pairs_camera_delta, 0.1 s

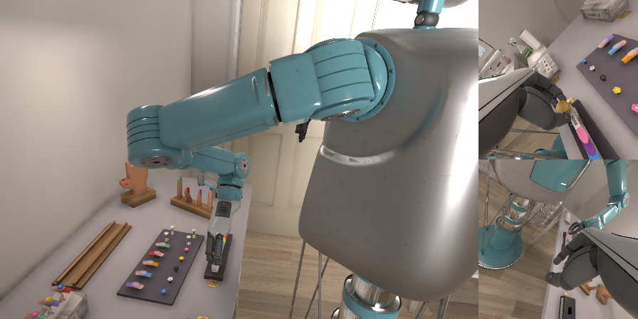R 219 -77 1030, -7 94 35, -37 30 -88, 10, tips 15 29 124, 15 65 125, 6 43 74. L -56 233 725, -7 94 35, 12 -34 93, 19, tips 15 -30 124, 24 -65 125, 6 -63 125. Base. Camera 532, 7 -94 -35

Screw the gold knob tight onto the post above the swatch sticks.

R: position x=+0 y=+0 z=+0 thumb thumb_x=-1 thumb_y=+0 thumb_z=+0 index index_x=+0 index_y=+1 index_z=+0 middle middle_x=+0 middle_y=+0 middle_z=-1 | L: position x=+0 y=+0 z=+0 rotation rx=+0.1 ry=+0.1 rz=+0.0 grip=-15 thumb thumb_x=+0 thumb_y=-9 thumb_z=-3 index index_x=+0 index_y=+5 index_z=-2 middle middle_x=+0 middle_y=+4 middle_z=-1 | base forward=+0 left=+0 turn_left=+0.0
